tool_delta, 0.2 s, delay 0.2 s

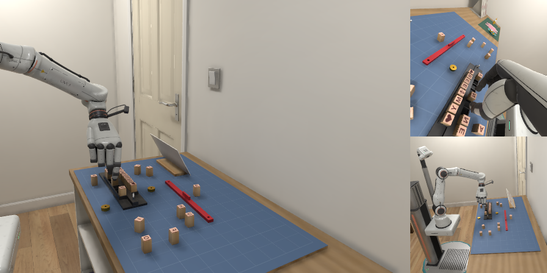R -316 414 1023, 1 100 -2, 49 -2 -87, 20, tips 21 37 176, 21 96 178, 9 62 95, -14 58 85, -32 58 77. Base. Camera 489, 1 26 97, 100 -3 0

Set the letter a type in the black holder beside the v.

R452444490501501499503t500498500i500502500m500500509r500500506l502498506 B500500500
